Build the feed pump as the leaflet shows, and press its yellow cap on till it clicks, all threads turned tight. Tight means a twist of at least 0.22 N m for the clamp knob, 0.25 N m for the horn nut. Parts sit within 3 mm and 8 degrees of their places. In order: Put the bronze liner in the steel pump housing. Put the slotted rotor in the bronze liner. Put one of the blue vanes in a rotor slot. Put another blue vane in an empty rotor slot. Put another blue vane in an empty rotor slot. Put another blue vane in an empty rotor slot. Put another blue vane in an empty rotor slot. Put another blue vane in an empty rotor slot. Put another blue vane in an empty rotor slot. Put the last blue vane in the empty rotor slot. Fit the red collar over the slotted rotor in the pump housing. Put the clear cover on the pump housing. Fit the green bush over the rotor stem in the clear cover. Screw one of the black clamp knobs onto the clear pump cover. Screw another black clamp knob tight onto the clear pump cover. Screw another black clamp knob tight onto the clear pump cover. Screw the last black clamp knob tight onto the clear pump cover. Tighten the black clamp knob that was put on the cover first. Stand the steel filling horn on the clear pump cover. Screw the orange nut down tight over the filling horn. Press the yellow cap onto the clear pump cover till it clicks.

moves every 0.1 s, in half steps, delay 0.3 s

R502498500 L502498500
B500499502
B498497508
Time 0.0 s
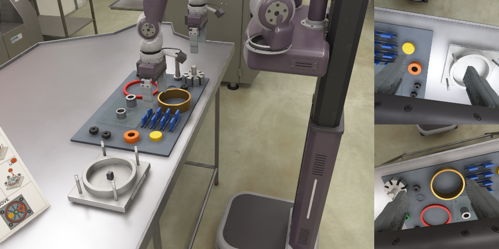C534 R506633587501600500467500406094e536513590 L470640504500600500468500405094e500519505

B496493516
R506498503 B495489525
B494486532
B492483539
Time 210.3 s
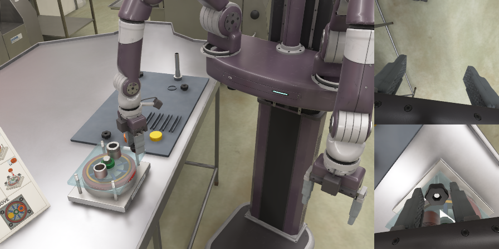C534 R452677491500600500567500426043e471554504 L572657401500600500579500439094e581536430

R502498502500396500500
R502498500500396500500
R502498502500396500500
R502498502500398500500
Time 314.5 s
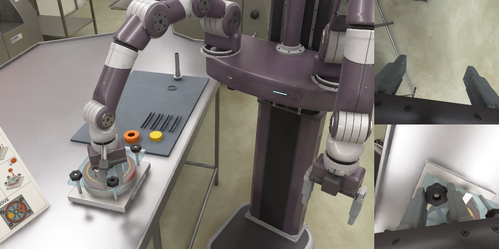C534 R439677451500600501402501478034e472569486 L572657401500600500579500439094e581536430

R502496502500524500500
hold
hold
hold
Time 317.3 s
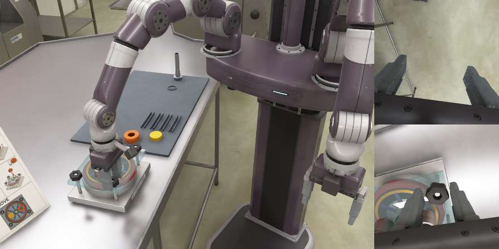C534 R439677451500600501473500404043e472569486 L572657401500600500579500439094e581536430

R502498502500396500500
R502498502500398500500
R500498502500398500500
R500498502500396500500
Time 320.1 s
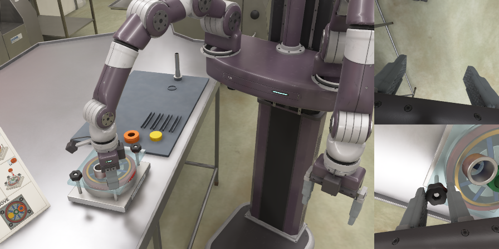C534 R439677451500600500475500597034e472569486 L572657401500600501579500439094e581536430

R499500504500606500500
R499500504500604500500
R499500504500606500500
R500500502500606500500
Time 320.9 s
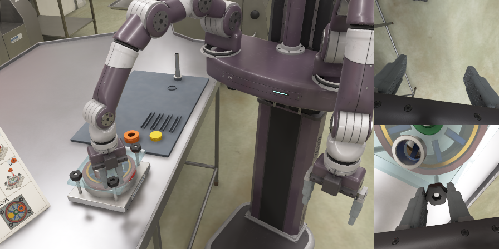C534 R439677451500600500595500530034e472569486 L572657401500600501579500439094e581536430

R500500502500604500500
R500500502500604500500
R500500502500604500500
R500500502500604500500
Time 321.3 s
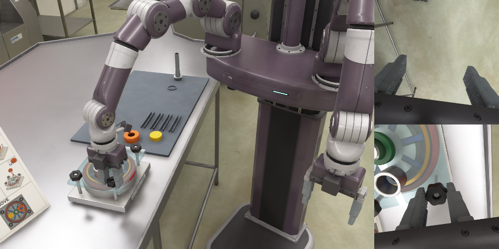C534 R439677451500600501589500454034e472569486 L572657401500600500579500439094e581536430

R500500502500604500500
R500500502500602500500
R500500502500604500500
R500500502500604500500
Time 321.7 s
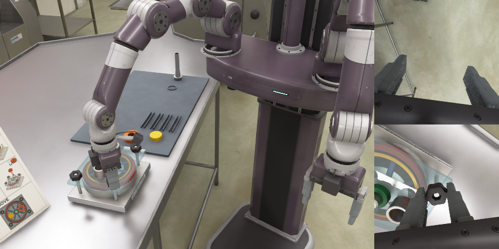C534 R439677451501600500530500404034e472570486 L572657401500600500579500439094e581536430

R500500502500604500500
R500500502500604500500
R500500502500604500500
R500500502500604500500
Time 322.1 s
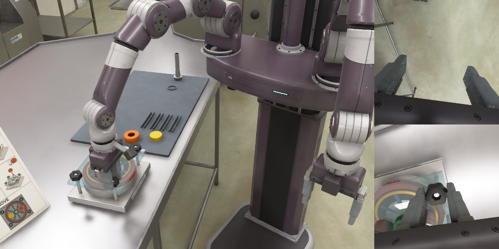C534 R439677451500600500454500411034e472570486 L572657401500600500579500439094e581536430

R500500502500604500500
R500500502500604500500
R500500502500602500500
R500500502500584500500
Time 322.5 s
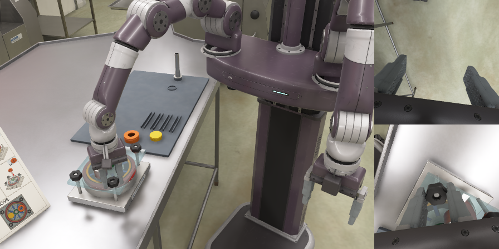C534 R439677451500600500405500470034e472570486 L572657401500600500579500439094e581536430

R500500502500542500500
R500500502500512500500
hold
hold
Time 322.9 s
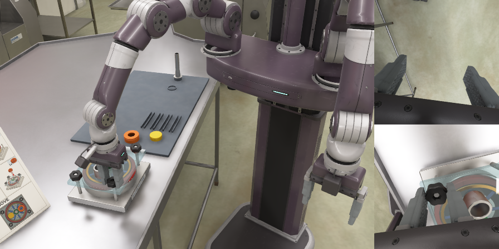C534 R439677451500600500409500541034e472570486 L572657401500600500579500439094e581536430

R500500502500500500510
R500500502500500500509
hold
hold
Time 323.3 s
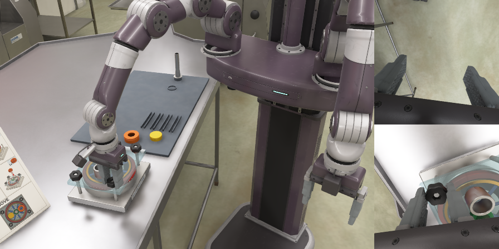C534 R439677451500600500411500546034e472570486 L572657401500600500579500439094e581536430

R502498502500480500500
R502498502500438500500
R502498502500408500500
R502498502500398500500
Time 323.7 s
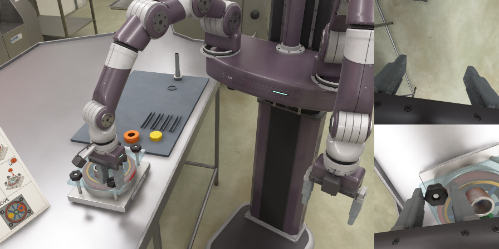C534 R439677451500600500410500545043e472570486 L572657401500600500579500439094e581536430

R502498502500396500500
R500498502500396500500
R500498502500396500500
R502498502500396500500
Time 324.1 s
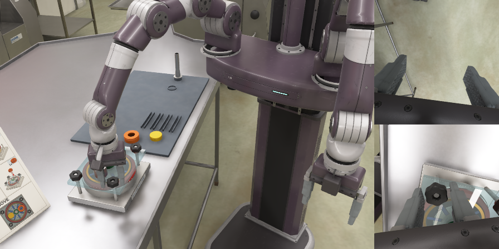C534 R439677451500600501402500479043e472570486 L572657401500600500579500439094e581536430

R502498502500398500500
R500498502500396500500
R500498502500396500500
R502498502500396500500
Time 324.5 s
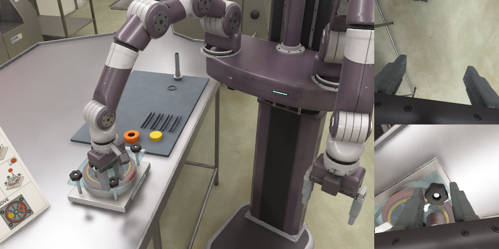C534 R439677451500600501446500416043e472570486 L572657401500600500579500439094e581536430

R502500502500396500500
R500500502500398500500
R500498502500396500500
R502498500500396500500
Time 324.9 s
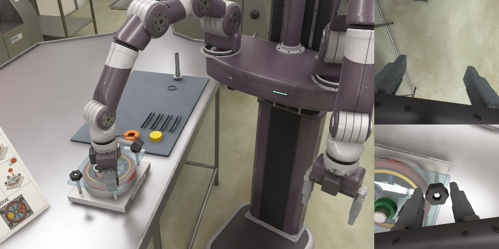C534 R439677451500600500522500402043e472569486 L572657401500600500579500439094e581536430

R502498500500396500500
R502498502500398500500
R502498502500398500500
R500498502500396500500
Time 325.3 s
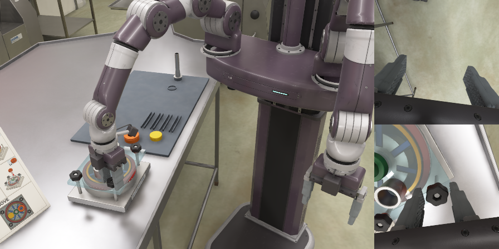C534 R439678451500600500585500447043e472570486 L572657401500600500579500439094e581536430

R500498502500396502500
R502498502500396502500
R502498502500396500500
R502498502500398500500
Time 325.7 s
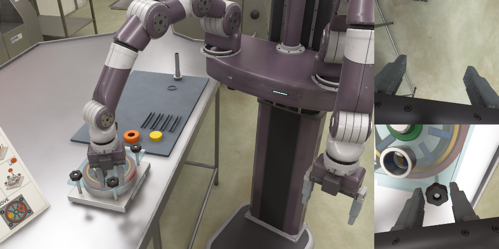C534 R439677451501600500598499522043e472570486 L572657401500600500579500439094e581536430

R500498502500396500500
R500498502500396500500
R502498502500396500500
R502498502500396502500
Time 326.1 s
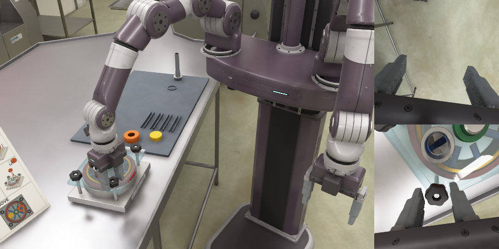C534 R439677451500600500554500584043e472570486 L572657401500600500579500439094e581536430

R502498502500418502500
R502498502500458500500
hold
hold
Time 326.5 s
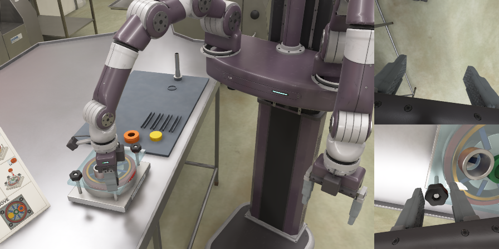C534 R439677451500600500480500598043e472570486 L572657401500600500579500439094e581536430

hold
hold
R500500502
hold
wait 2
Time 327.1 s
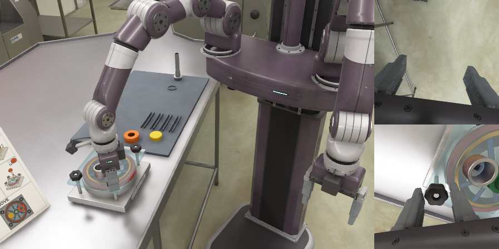C534 R439677451500600500470500595043e472570486 L572657401500600500579500439094e581536430

R502498502500500500460
R502498502500500500460
R502498502500500500465
hold
R502498502500518500500
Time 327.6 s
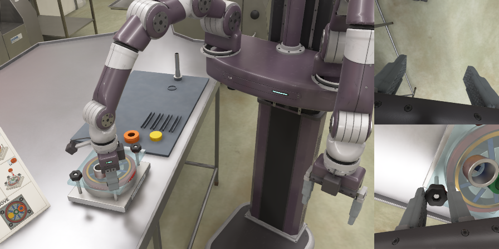C534 R439678451500600500470500595034e472570486 L572657401500600500579500439094e581536430

R502498502500560500500
R502498502500592500500
R502498502500602500500
R502498502500604500500
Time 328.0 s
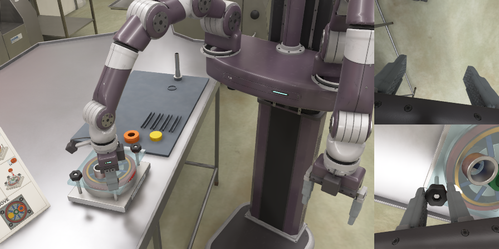C534 R439678451500600500481500598034e472570486 L572657401500600500579500439094e581536430

R502498502500604500500
R502498500500604500500
R502498500500604500500
R502498500500602500500
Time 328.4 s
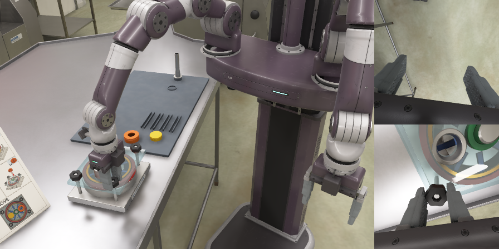C534 R439678451500600500555499584034e472570486 L572657401500600500579500439094e581536430

R502498500500602500500
R500498500500604500500
R500498500500604500500
R500498500500604500500
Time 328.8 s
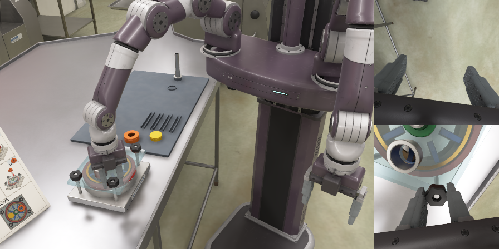C534 R439678451500600500598500521034e472570486 L572657402500600500579500439094e581536430

R500498500500604500500
R500498500500604502500
R500498500500604502500
R500498500500604500500
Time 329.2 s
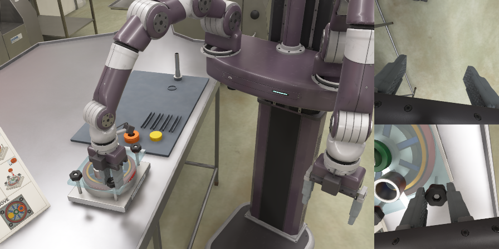C534 R439678451501600501584500445034e472570486 L572657401500600500579500439094e581536430

R500498500500604500500
R500498502500602500500
R500498502500602500500
R500498502500604500500
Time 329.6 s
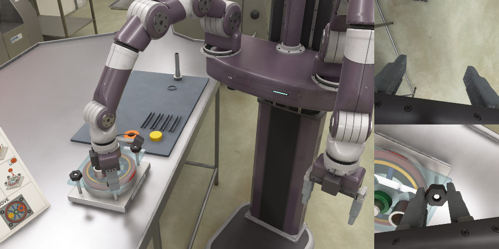C534 R439678451501600500520500402034e472570486 L572657401500600500579500439094e581536430

R500498502500604500500
R500498502500604500500
R500498502500604500500
R500498502500604500500
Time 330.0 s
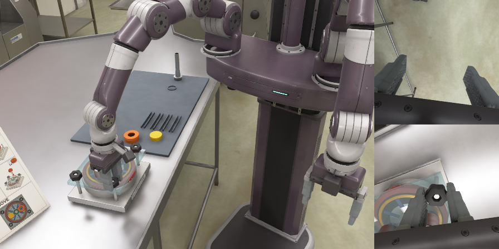C534 R439678451501600500445501416034e472570486 L572657401500600501579500439094e581536430

R500498502500604500500
R500498502500604500500
R500498502500604500500
R502498502500584500500
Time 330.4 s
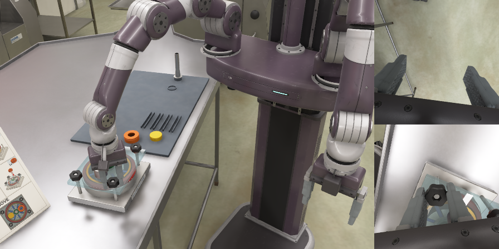C534 R439678451500600500402500480034e472570486 L572657401500600500579500439094e581536430

R502498502500542500500
hold
hold
R502498502500500500510
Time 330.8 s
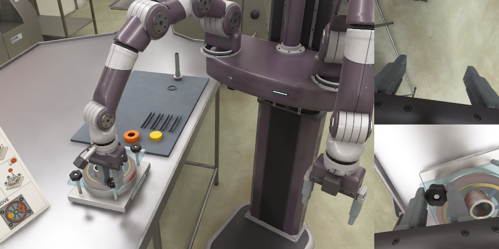C534 R439678451500600500410500545034e472570486 L572657401500600500579500439094e581536430

hold
hold
hold
R500498502500494500500
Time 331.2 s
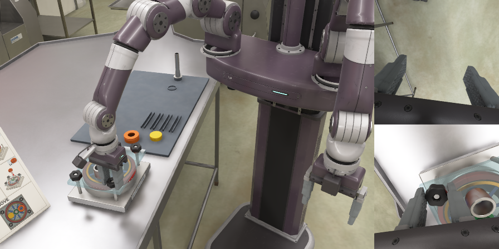C534 R439678451500600500411500546044e472570486 L572657401500600500579500439094e581536430

R500498502500460500500
R502498502500422500500
R502498502500402500500
R502498502500396500500
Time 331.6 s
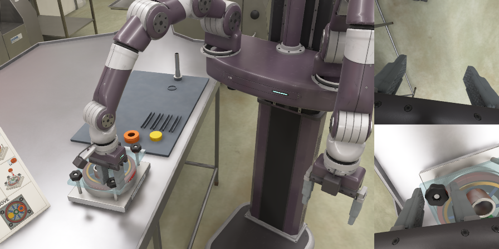C534 R439678451500600500409500541044e472570486 L572657401500600500579500439094e581536430

R500498502500396500500
R500498502500396500500
R500498502500396500500
R502498502500398500500
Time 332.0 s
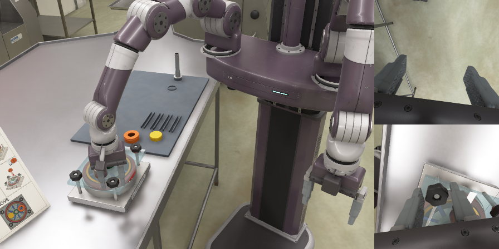C534 R439678451500600501405500469044e472570486 L572657401500600500579500439094e581536430

R502498502500398500500
R502498502500396500500
R500498502500396500500
R500498502500396500500
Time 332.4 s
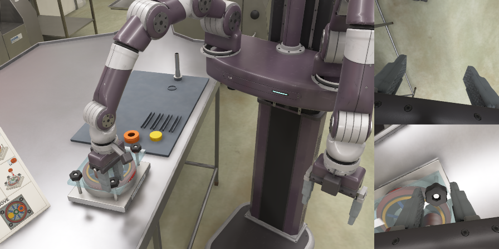C534 R439678451500600501455500411044e472570486 L572657401500600500579500439094e581536430

R502498502500396500500
R502498502500396500500
R502498502500398500500
R500500502500398500500
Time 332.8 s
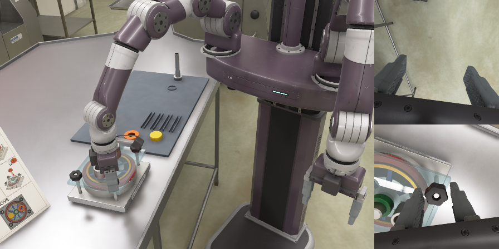C534 R439678451500600500531500405044e472570486 L572657401500600500579500439094e581536430

R500500502500396500500
R502498502500396500500
R502496502500396500500
R502498502500400500500
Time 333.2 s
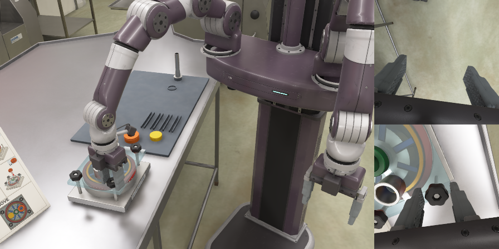C534 R439678451500600500589500455044e472570486 L572657401500600500579500439094e581536430

R500498500500436502500
R500498502500476502500
R502498502
hold
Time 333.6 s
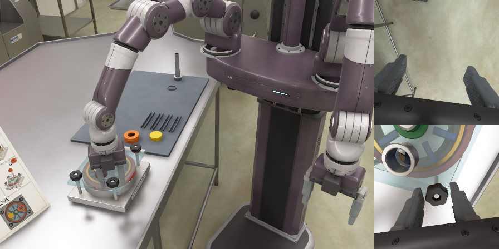C534 R439678451501600500597499526044e472570486 L572657401500600500579500439094e581536430

R502498502500502500460
R500498502500500500460
R500498502500500500466
hold
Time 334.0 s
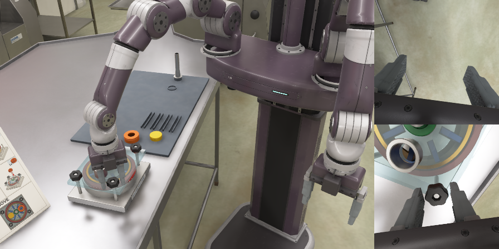C534 R439678451500600500595500531043e472570486 L572657401500600500579500439094e581536430

R500498502500504500500
R500498502500536500500
R500498502500574500500
R500498502500590500500
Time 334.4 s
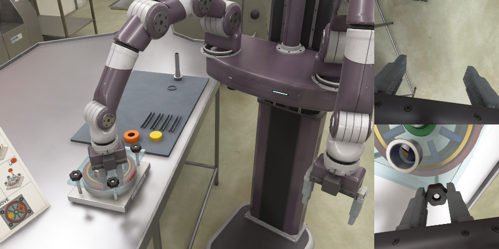C534 R439678451500600500595500530034e472570486 L572657401500600500579500439094e581536430

R500498502500594500500
R502498502500594500500
R502498502500594500500
R502498502500596500500
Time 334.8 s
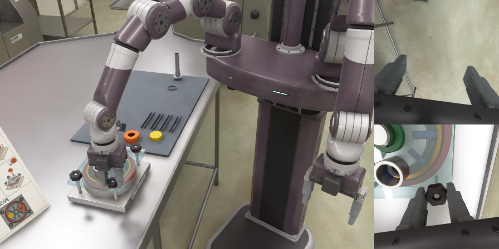C534 R439678451500600500597500477034e472570486 L572657401500600500579500439094e581536430

R502498502498596500500
R502498502498594500500
R502498502498592500500
R502498500498576500500
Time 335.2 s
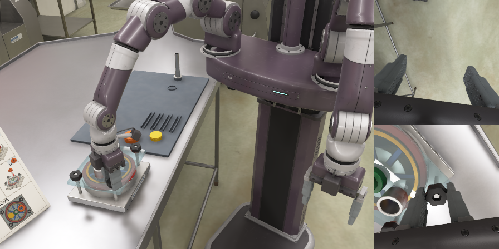C534 R439678451500600501558501418034e472570486 L572657401500600500579500439094e581536430

R502498500498554500500
R502498500498544500500
R502498500498542500500
R502498502498542500500
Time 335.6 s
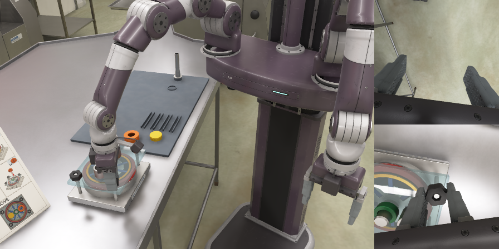C534 R439678451500600501500501400034e472570486 L572657401500600500579500439094e581536430

R502498502498542500500
R502498500498542500500
R502498500498542500500
R502498500500534502500
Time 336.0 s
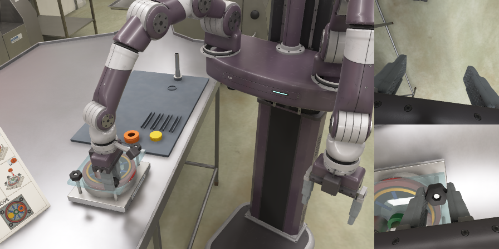C534 R439678451500600501469501405034e472570486 L572657401500600500579500439094e581536430

R502498502500494500500
hold
hold
R502498502500498500500
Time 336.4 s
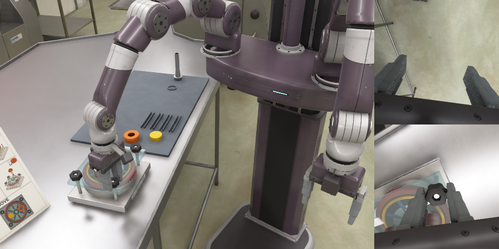C534 R439678451500600501448501415034e472570486 L572657402500600500579500439094e581536430

hold
R502498502500500500500
R502498502500510500500
R502498502500520500500
R502498502500518500500
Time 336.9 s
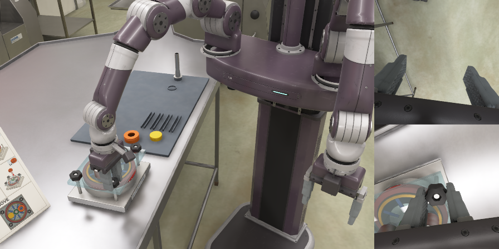C534 R439678451500600501454501411033e472570486 L572657401500600500579500439094e581536430

hold
hold
R502498502500506500510
hold
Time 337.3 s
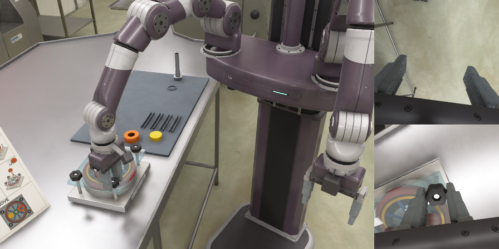C534 R439678451500600501448501415033e472570486 L572657401500600500579500439094e581536430

hold
hold
R500496500
R500482502
